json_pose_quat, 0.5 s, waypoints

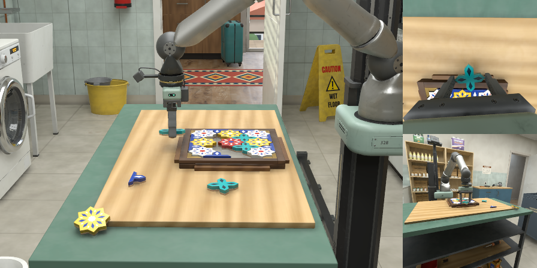R 135 -600 73, 0 -1 -100, -100 -10 0, 71. Camera 1588 -478 529, -95 -3 -31, -3 100 -1
{"arm": {"position": [0.135, -0.600, 0.073], "rotation": [0.001, 0.740, -0.672, 0.003], "gripper": 0.071}}

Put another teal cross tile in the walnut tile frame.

{"arm": {"position": [0.121, -0.500, 0.072], "rotation": [0.000, 0.716, -0.698, 0.001], "gripper": 0.062}}
